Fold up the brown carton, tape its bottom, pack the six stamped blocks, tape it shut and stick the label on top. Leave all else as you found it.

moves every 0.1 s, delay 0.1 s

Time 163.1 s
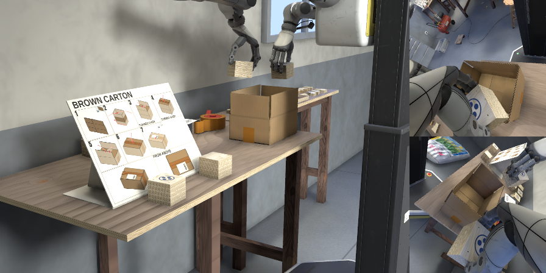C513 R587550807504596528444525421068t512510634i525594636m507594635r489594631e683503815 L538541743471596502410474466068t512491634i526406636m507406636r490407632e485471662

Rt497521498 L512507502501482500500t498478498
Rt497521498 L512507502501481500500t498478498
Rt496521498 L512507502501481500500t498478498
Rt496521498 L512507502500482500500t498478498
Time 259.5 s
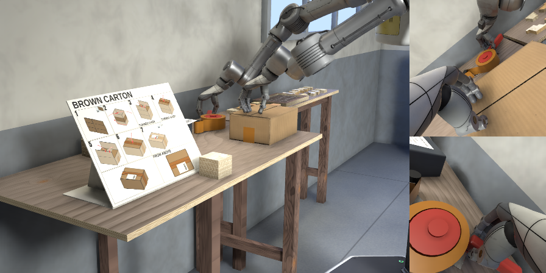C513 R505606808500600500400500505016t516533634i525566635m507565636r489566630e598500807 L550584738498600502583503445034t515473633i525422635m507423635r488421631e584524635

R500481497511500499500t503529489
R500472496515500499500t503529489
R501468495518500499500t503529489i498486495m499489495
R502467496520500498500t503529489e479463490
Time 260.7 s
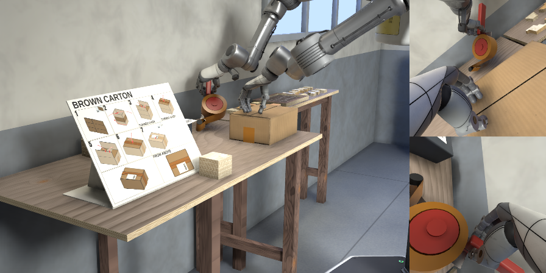C513 R505577807494577563400499492016t516533634i524566635m506565635r489565630e589474805 L550584738498600502583503445034t515473633i525422635m507423635r488421631e584524635

R504488499512486501500t502529489e508504508
R503489499511485502500t502529489e507502507
R503490499511484503500t502529489e506500506
R504491499510484503500t502529489
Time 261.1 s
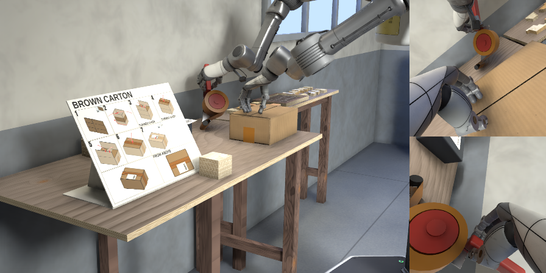C513 R505572807477564573404499472016t516533634i524566635m506565635r489565630e593475809 L550584738498600502583503445034t515473633i525422635m507423635r488421631e584524635

R504492499510484504500t502529489
R504492500509484505500t502529489
R503492500509485505500t502529489
R503491500509485505500t502529489
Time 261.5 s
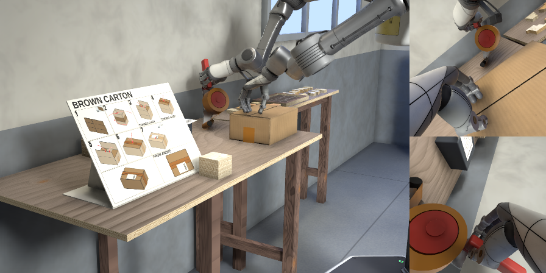C513 R505569807456550574414499450016t516533634i524566635m506565635r489565630e597475813 L550584738498600502583503445034t515473633i525422635m507423635r488421631e584524635

R503488500509485506500t502529489e512505509
R503483500510485507500t502529489e514502510
R504478501510486508500t501529489
R503471501510487510500t501529489
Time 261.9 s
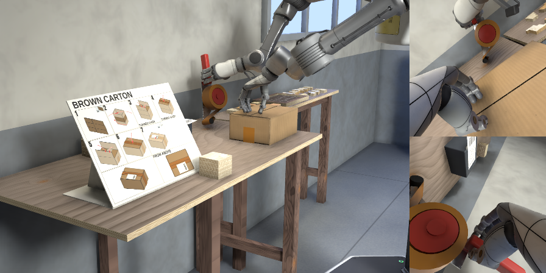C513 R505564807436535569427500432016t516533634i524566635m506565635r489565630e602475817 L550584738498600502583502445034t515473633i525422635m507423635r488421631e584524635

R503462502509488510500t501529489
R505455504508488510500t501529489
R514459511507490508500t501529489e519477511
R526471521506494506500t501529489
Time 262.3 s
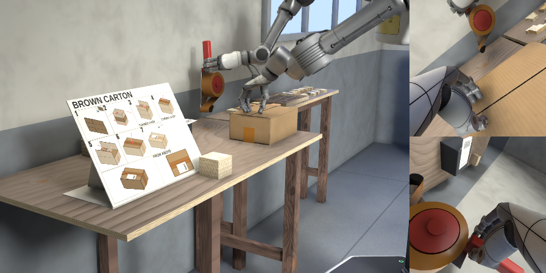C513 R506549807420516559441500419016t516533634i524566635m506565635r489565630e609470822 L550584738498600502583502445034t515473633i525422635m507423635r488421631e584524635

R536483529504497504500t501529489
R542493533t501529489
R545498531502500500500t501529489
R547500525503500500500t501529489
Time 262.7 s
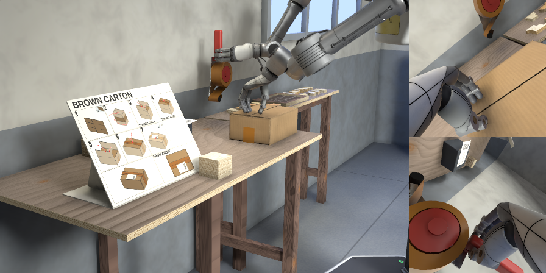C513 R520541818416507554446501416016t516533634i524566635m506565635r489565630e621462828 L550584738498600502583503445034t515473633i525422635m507423635r488421631e584524635

R549503513t501529489
R551505497502501501500t501529489
R551507484502501501500t501529489
R551508479502501501500t501529489
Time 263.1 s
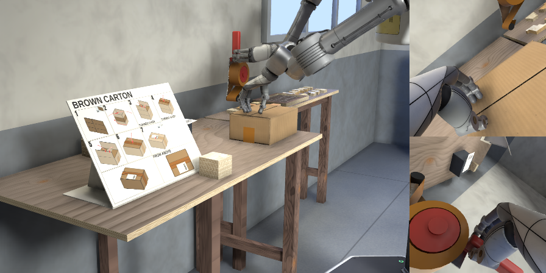C513 R540542824416505554446504416016t516533634i524566635m506565635r489565630e633460832 L550584738498600502583502445034t515473633i525422635m507423635r488421631e584524635

R551509477502500501500t501528489
R551509477503500500500t500528489m500488495e515508504
R550509476t500528489
R549509473502500501500t500528489
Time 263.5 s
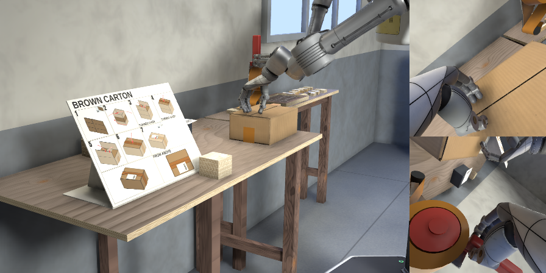C513 R562546815416503554446506416016t516533634i524566635m506565635r489565630e640462834 L550584738498600502583503445034t515473633i525422635m507423635r488421631e584524635

R546509469503500501500t500528489
R544509466t500528489
R538507467502501500500t500528489
R530505474t500528489
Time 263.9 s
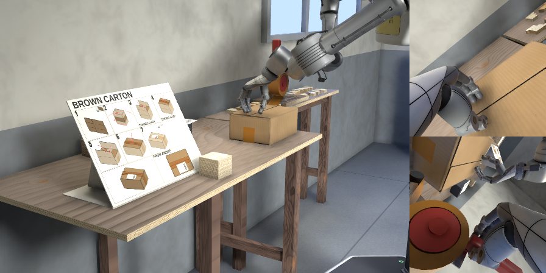C513 R581551803416501554446508416016t516533634i524566635m507565635r489566630e642469834 L550584738498600502583503445034t515473633i525422635m507423635r488421631e584524635

R519503483t500528489
R508501492501500500500t500528489
Rt500528489
Rt500528489
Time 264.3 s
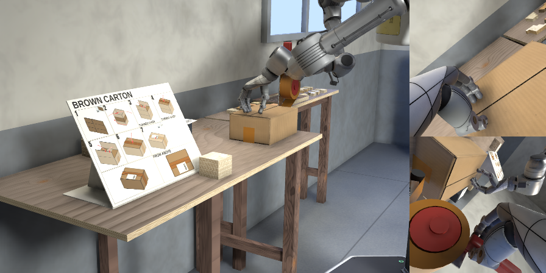C513 R590552796417501555445509417016t516533634i524566635m507565635r489566630e641476834 L550584738498600502583503445034t515473633i525422635m507423635r488421631e584524635

R501499499t500528489
R500499497t500528489 L501504498
R497499492500500501500t500528489 L501505498
R492499486498500502500t500528489 L501506498
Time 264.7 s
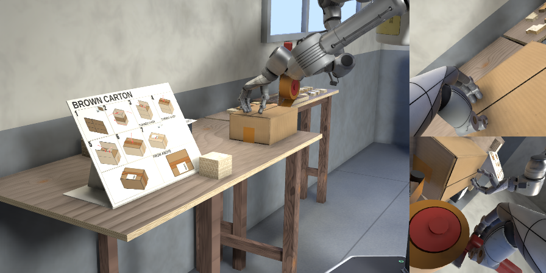C513 R590553795417500555445509417016t516533634i524566635m507565635r489566630e641476834 L550584738498600502583503445034t515473633i525422635m507423635r488421631e584524635

R489499480497500502500t500528489r500498500
R488499480495500503500t500528489
R491499485492500505500t500528489
R496499491490500507500t500528489r500497499
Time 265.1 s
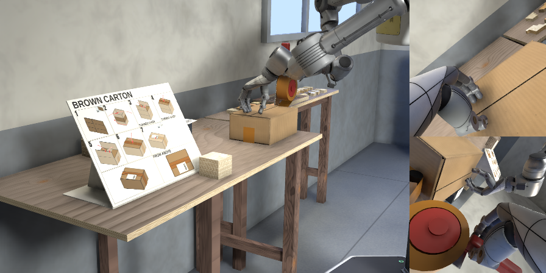C513 R586553789417500555445503417016t516533634i524566635m507565635r489566631e637482833 L550584738498600502583502445034t515473633i525422635m507423635r488421631e584524635

R499499495488499509500t500529489i499488495
R500499497488499509500t500530489i499490496
R500498498491500507500t500531489i499492497
R500496498494500504500t500531489i498494498
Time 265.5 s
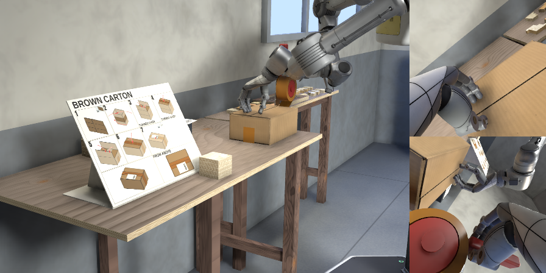C513 R584553787416500555446484417017t515530634i525562634m507565635r489569632e636487832 L550584738498600502583502445034t515473633i525422635m507423635r488421631e584524635

R500492498t501532488
R500487498t501532488i499495498r499493497
R500482498t501532488
R500479498t501532488
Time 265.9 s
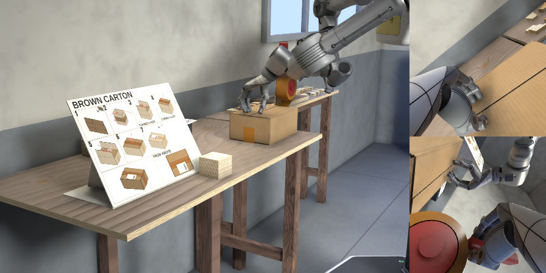C513 R584551787416500555446480418017t515530635i524561634m507565635r489570632e636486832 L550584738498600502583502445034t515473633i525422635m507423635r488421631e584524635

R499480497500500501500t501532488r500494498
R498483495502500499500t501532488
R496487493505500497500t501532488
R495491491507499496500t501532488i499495498
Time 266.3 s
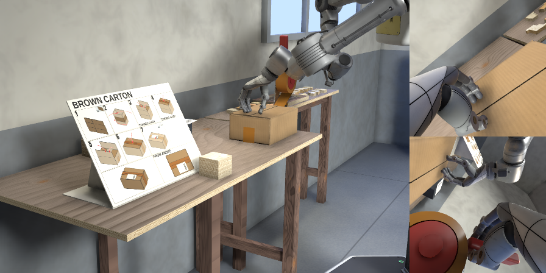C513 R584544786417500555445482418017t515530635i525561634m507565635r489570631e639480833 L550584738498600502583502445034t515473633i525422635m507423635r488421631e584524635

R495493490507499496500t501532488
R494494489505500497500t501532488
R492494486503500498500t501532488
R491496484t501531488
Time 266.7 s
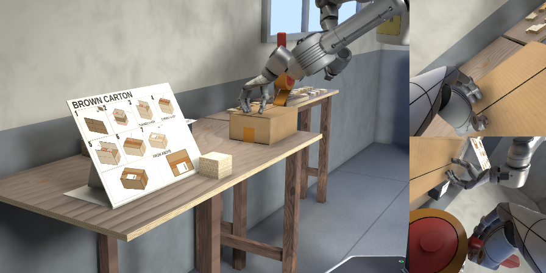C513 R582541782417500555445495417017t515531634i524562634m507565635r489569631e638477833 L550584738498600502583502445034t515473633i525422635m507423635r488421631e584524635

R490497483501499499500t501532488m499487494
R490498482502499499500t501531489e487509495
R489499482503500499500t501531489i499495499e483510494
R489500481502500498500t501532489i499496499r499493497 Lt499504501
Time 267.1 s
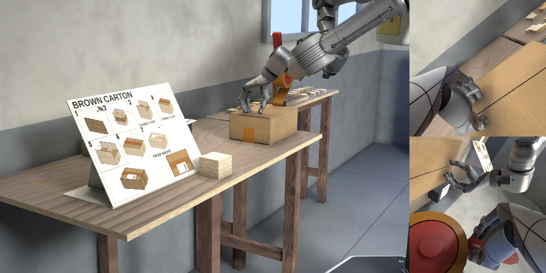C513 R577540776416500555445500416017t515530634i524562634m508565635r490571632e634480832 L550585738499600501583502445034t515472633i525422635m507422635r488421631e584524635

R489501482502500498500t501532489
R492503485502500498500t502532488
R494504488502500498500t501531489i500493498r500496499
R496504492t501531488i500494498
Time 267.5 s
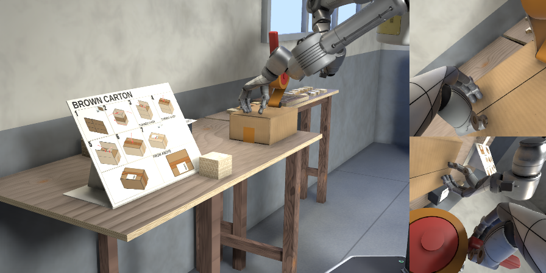C513 R573539769417499555445506417017t515531635i524563634m507565635r489569631e628485829 L550585738499600502583502445034t515472633i525422635m507422635r488421631e584524635

R499503496500499499500t501531489
Rt501531488i499495498r500495498
R501503500499500500500t501531488r500494498
Rt501531488
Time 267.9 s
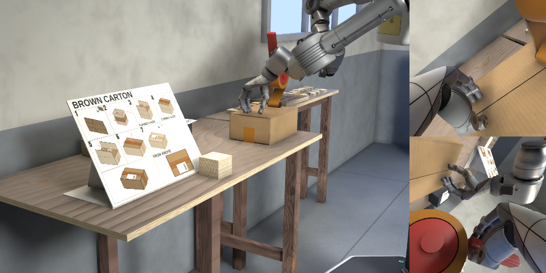C513 R572540767416500555446508417017t515531635i525562634m507565635r489569631e627486829 L550585738499600502583502445034t515472633i525422635m507422635r488421631e584524635

Rt501531488r500495498
Rt501531488 L502501497501500501500t499505501i500499500m500499500
R500503498t501531488 L506495494502500503500t499506501i500498500m500498500r500499500
R498504496500500500500t501531488 L512490489505501507500t499508501i500496501m500497500r500497500
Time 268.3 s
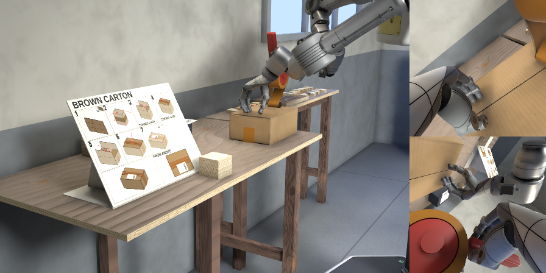C513 R571540767416500555445508417017t515531635i524562634m507565635r489569631e627486829 L551584738498600502583502445034t515472633i525422635m507422635r488421631e584524634

R498504493500500499500t502531489i500496499 L520489483508503511500t499505500i500497500m500497500r500497500
R497504492t502531489 L526493480511503513500e513521464
R496505490t502532488m498486493 L528496481512503514500e519524465
R494505488500500500500t502532488 L527498487512503515500e523525472
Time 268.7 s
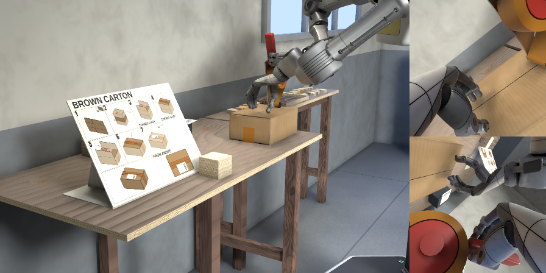C513 R570540764416500555446510417017t515530635i525562634m507565635r489570631e625488828 L557581732485598513580520444045t514480634i525418635m507418635r488418631e587530623

R492504486501500499500t502532488i499498499r500495498 L523499497512503515500
R490504484502500498500t502532488m500487493 L521500507512504515500
R488505480502500498500t502532488e480513488 L520500513512504515500
R486505477503500497500t502532488i500497499e477515483 L519500515512503514500
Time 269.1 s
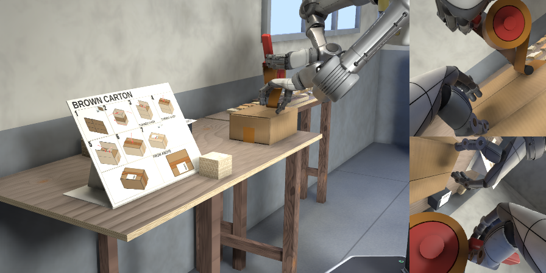C513 R566541759416499555446514417018t515530635i524562634m506566635r489571630e620492825 L567579731465589530570546446046t513481634i525418635m507418635r488417631e597540614

R484505474504500496500t502532488e475515481 L518500516513503514500
R483505472505500496500t502532488m498486493 L518500516513504515500
R482506469505500496500t502532488 L518500517512504515500e511508513
R481506468504500497500t502532488i499498499r500495499 L516500515511504513500e505504515
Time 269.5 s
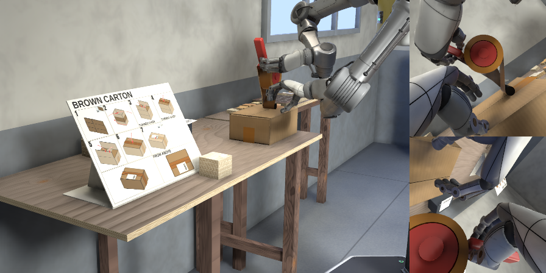C513 R559542748416500555447524419018t515530635i525562634m507566635r489571630e609498817 L573578739449572546556569453046t513481634i525418635m507418635r488417631e606548617

R480506468504500497500t502532488 L513500512509503510500e503502513
R480506468504500496500t502532488 L509501507505502506500
R480505468504500496500t502532488r499494498 L504500503502501503500
R482505468504500497500t502532488e477510471
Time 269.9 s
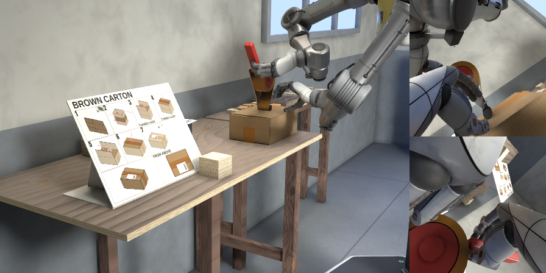C513 R550545735417500555448535422018t515530635i524562634m506566635r490572631e598504805 L578578745441558556542582461046t513481634i525418635m507418635r488417631e608550622

R482504469503499498500t502532488e478506472
R485503474502499498500t502532488i500498500e483504477 L498499502
R489502481501500498500t502532488e489503483 L493498509
R493502487500500499500t502532488r500495499e493502489 L486498519
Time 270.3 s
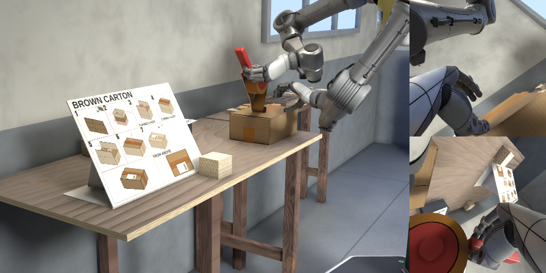C513 R543546723416499555450543425018t515530635i524562634m506566635r489571630e589507793 L578578745441557557541582461046t513481634i525418635m507418635r488417631e608550623

R495501490t502532488 L479497529
R495501492499499500500t502532488 L477500530
R495501491t502532488 L481504525
R495500489500500500500t502532488 L488507515
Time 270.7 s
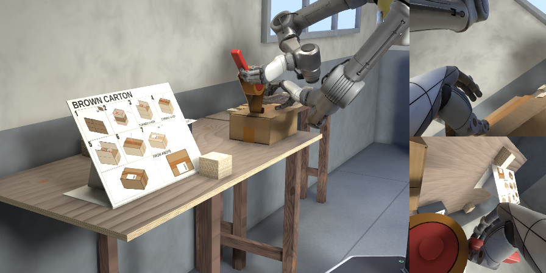C513 R539547719416500555451546426018t515530635i525562634m506566635r489571631e586507789 L570578756440557557541582461046t513481634i525418635m507418635r488417631e606547634

R494501487t502532488 L495507506
R492501484500500500500t502532488 L499506501
R490501483500500500500t502532488 Lt499506501
R490501484t502533488 Lt499508501
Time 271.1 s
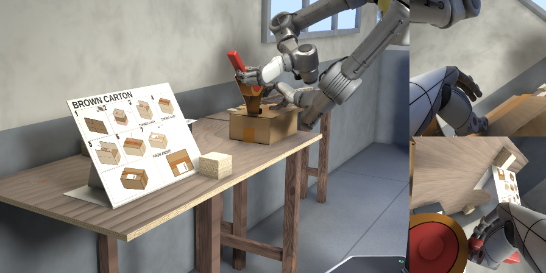C513 R536548714417500555452548427018t515530635i525562634m506566635r489571631e583509784 L566580760440557557541582461040t515474633i525418635m507418635r488417631e606546639

R492501488499500500500t502532488 Lt498510501
R495501492t502532488 Lt498512501
R499500496t502532488r500494498 Lt498513501
Rt502532488 Lt498514501
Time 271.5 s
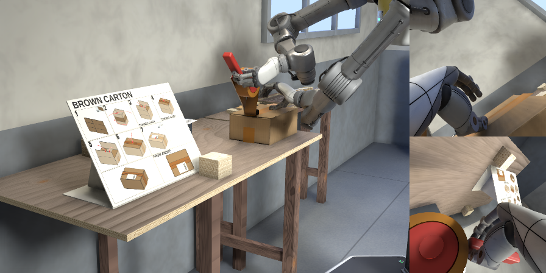C513 R533548708417500555452550428018t515530635i525562635m506566635r489571631e581509779 L566580760441557557542582461040t515474633i525418635m507418635r488417631e606546639

Rt502532488 Lt497516501
Rt502532488 Lt497517501
R500500499499499501500t502532488 Lt497518501
R499500497500500500500t502532488 Lt497519501
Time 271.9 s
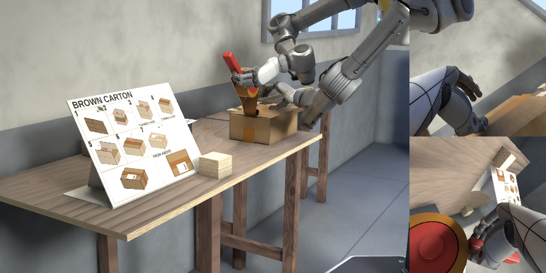C513 R533548708417500555452550428018t515530635i525562635m506566635r490571630e581509779 L566580760441557557542582461041t514475633i525418635m507418635r488417631e606546639

R498500496502500498500t502532488e495496494 Lt497520501
R498499496506500496500t502533488e493493492 L500504499t497521501
R498498497509500494500t502532488e492492492 Lt496521501
R499498497511500492500t502531488i500496499m500485493r499495499 Lt496522500
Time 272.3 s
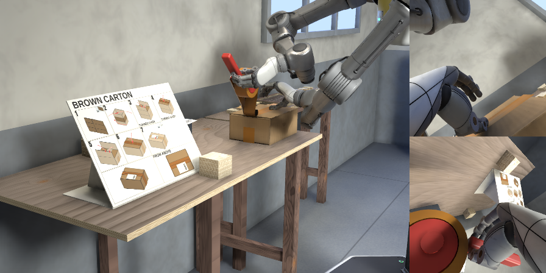C513 R532548707416500555455558432017t515532634i525564635m506566635r489570630e579508776 L566580760441557557542582461042t514476634i525418635m507418635r488417631e606546639

R501497497512500492500t502530488i499494498 Lt496523500
R503496497513500491500t502529489m500484493 Lt496524500
R504496498512500492500t501527490i499491497r500496499
R503497499509500494500t501526490i499488496m499483492 Lt496525499
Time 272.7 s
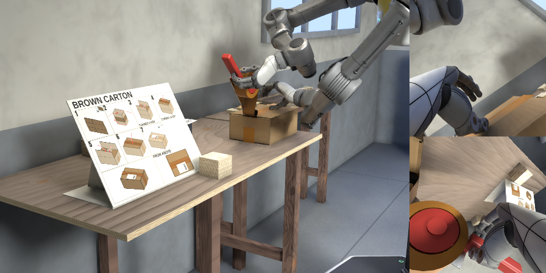C513 R532548706416500555464575444016t516535634i525568636m507567635r488568630e576504772 L566580760441557557542582461042t514477634i525418635m507418635r488417631e606546639

R502498500506500496500t501525490r500497499 Lt496526499
Rt501525490i498486495 Lt496526499
Rt501525490 Lt496527499
Rt500525490 Lt496527499
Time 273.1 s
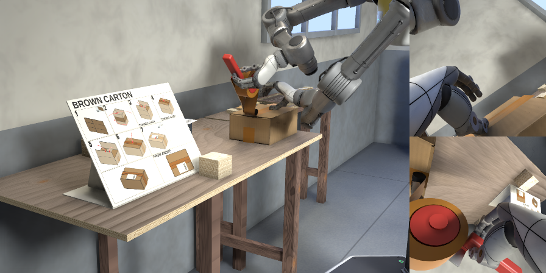C513 R533548706416500555467580450016t516535633i525568636m507567635r488567630e574503770 L566580760441557557542582461043t514477634i525418635m507418635r488417631e606546639

Rt500525490 Lt496528499
Rt500525490
Rt500525490i499485495
Rt500525490
R500499500t500525490
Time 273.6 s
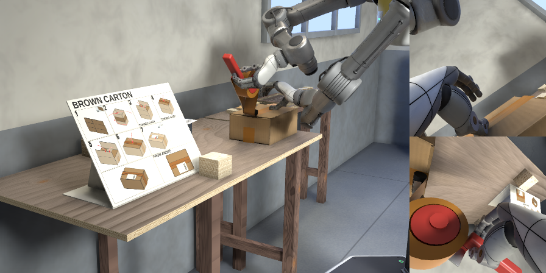C513 R533547706416500555467580449016t516535633i525568636m507567635r488567630e574503770 L566579760441557557542582461044t514478634i525418635m507418635r488417631e605546639

Rt500525490r501498500 Lt496525499
Rt500525490 Lt496524499
Rt500525490m499483491 Lt496523499
Rt500525490r500497499 Lt497522499
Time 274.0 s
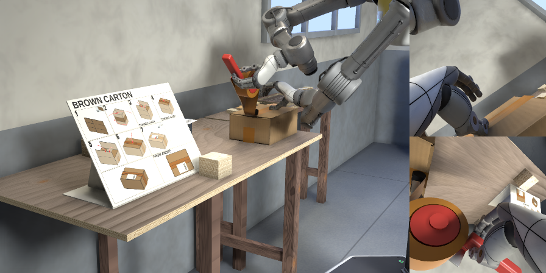C513 R533548706416500555467580449016t516535633i526568636m507567635r489567630e574503770 L566580760441557557542582461044t514478633i525418635m507418635r488417631e605546639

Rt500525490 Lt497521499
Rt500525491 Lt497520499
Rt500525491 Lt497519499
Rt500525491 Lt497517500
